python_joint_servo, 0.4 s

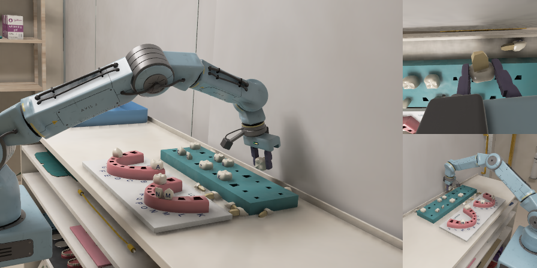R joints 23 59 36 60 -53 66 -18, 764 -87 67, 24 0 -97, 18 -98 4, 36. Torso joints 495. Base. Camera -87 -1200 471, 50 84 -23, 87 -50 6
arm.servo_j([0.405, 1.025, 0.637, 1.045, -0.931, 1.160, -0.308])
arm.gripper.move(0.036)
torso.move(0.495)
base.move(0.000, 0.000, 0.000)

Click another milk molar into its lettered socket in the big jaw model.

arm.servo_j([0.487, 0.954, 0.620, 1.182, -1.068, 1.375, -0.825])
arm.gripper.move(0.027)
torso.move(0.494)
